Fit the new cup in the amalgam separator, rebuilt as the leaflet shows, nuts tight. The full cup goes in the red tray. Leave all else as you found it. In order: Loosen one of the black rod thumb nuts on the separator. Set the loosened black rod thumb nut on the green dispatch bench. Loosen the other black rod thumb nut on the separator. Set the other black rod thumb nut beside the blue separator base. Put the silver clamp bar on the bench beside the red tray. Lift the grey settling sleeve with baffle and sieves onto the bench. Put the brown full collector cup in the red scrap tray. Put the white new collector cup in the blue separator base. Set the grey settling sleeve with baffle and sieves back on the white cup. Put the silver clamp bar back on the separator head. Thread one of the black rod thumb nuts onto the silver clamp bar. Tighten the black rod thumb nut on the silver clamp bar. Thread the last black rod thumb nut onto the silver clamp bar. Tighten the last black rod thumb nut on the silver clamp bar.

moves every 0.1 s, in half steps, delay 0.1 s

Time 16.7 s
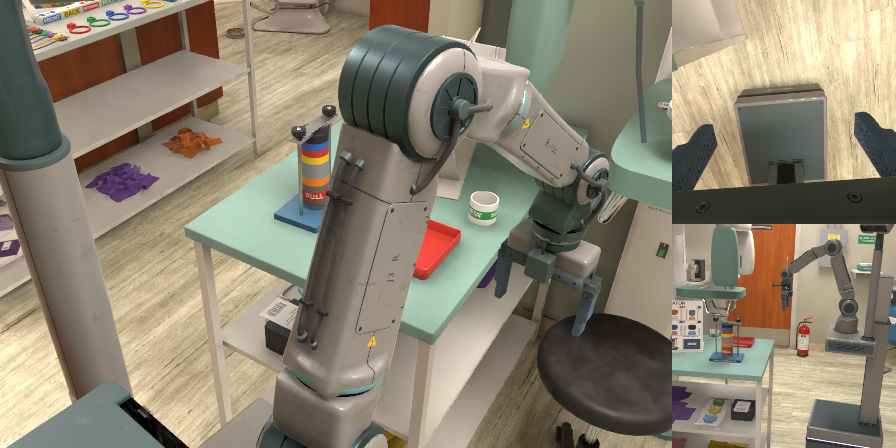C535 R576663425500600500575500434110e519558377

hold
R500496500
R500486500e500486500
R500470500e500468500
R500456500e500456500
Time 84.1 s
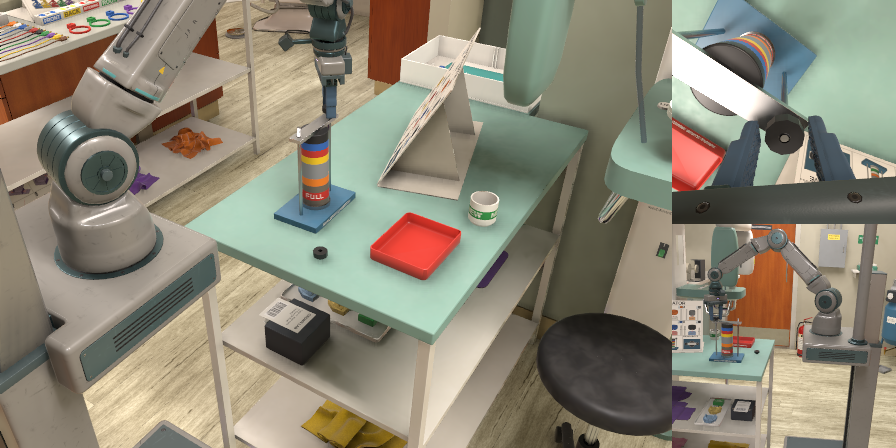C535 R499654570500600500506500600038e464550503

R500498500500620500500
R500498500499620498500
R500500500499620498500
R500500500500618500500
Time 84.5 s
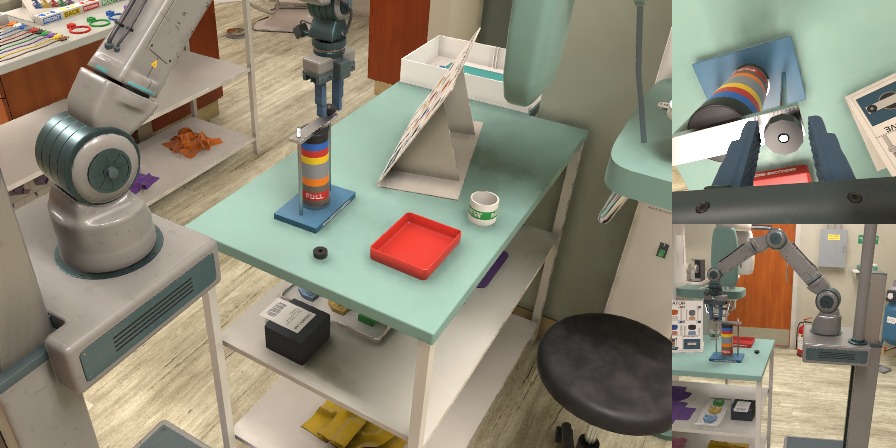C535 R499653570500600500574500567038e459549507

R500500500500618500500
R500500500500618500500
R500500500500620500500
R500500500500620500500
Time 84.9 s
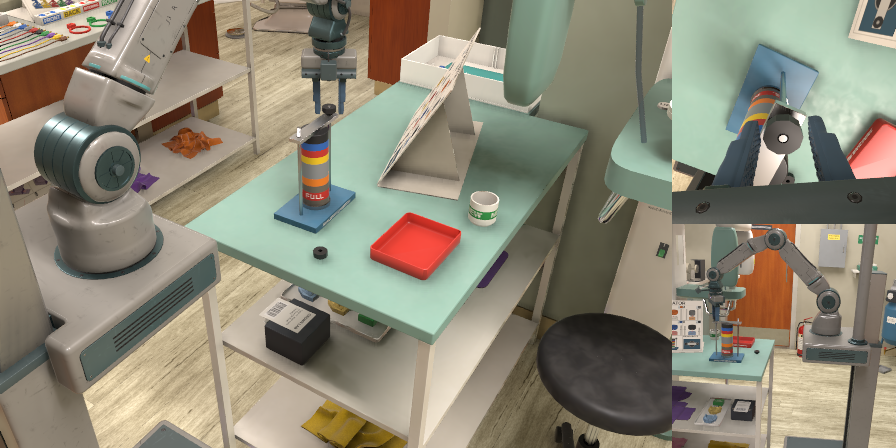C535 R499653570500600500597500476038e452549512

R500500500500618500500
R500500500500618500500
R500500500500618500500
R500500500502620499500
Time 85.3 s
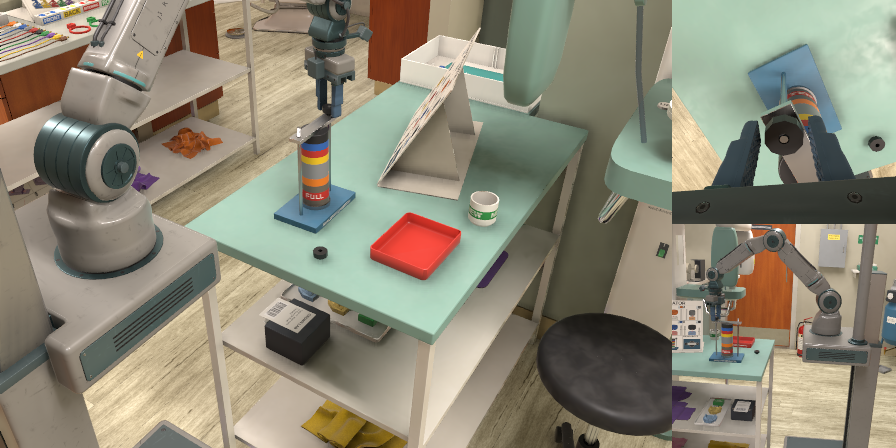C535 R499653570500600500553500415038e448550516

R500500500500620500500e465510526
R499500498500618500500
R500500500500618500500
R500500500500618500500
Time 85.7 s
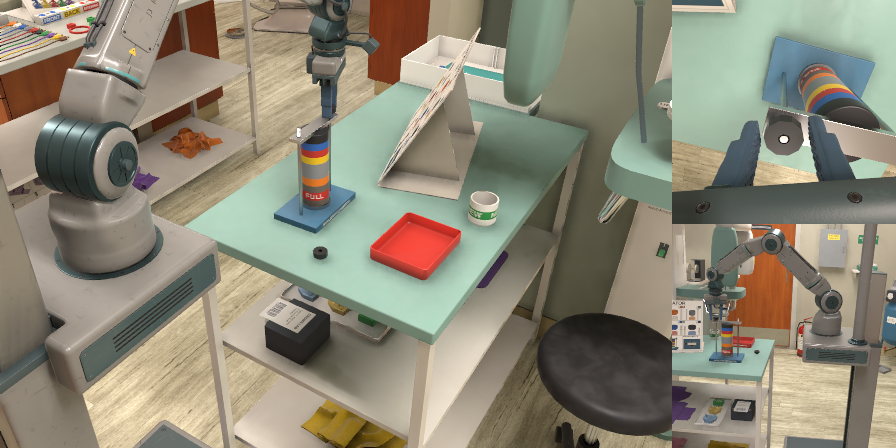C535 R499653571500600500459500409038e439553522

R500500500500618500500
R500500500499620498500
R499500498499620498500
R499502498500618500500
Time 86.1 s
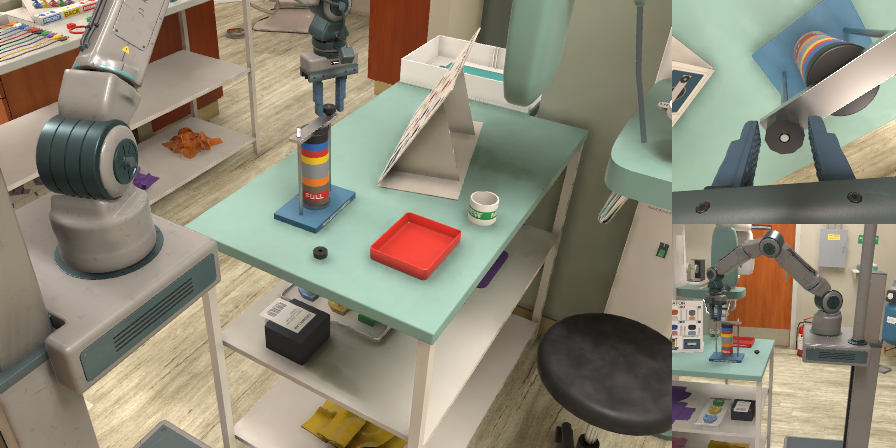C535 R499653570500600500404500474038e433556527

R500502500500618500500
R500500500500612500480
R500500500500570500500
R500500500500526500500
